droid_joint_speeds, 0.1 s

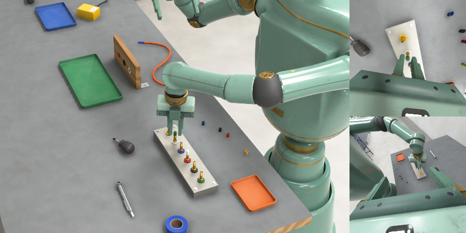R joints 9 49 49 128 -103 128 -72, 303 -328 343, 32 82 -48, 94 -35 2, 110. L joints 91 -15 -104 60 -115 91 98, 453 -129 74, 0 0 -100, -77 64 0, 19. Torso joints 352. Camera 1263 975 1238, -46 -63 -63, -81 58 1

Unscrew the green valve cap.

[0.01, 0.00, -0.01, 0.00, 0.00, 0.00, 0.01, 0.00, 0.09, -0.03, -0.16, -0.02, 0.24, -0.14, -2.03, 0.83, 0.000]
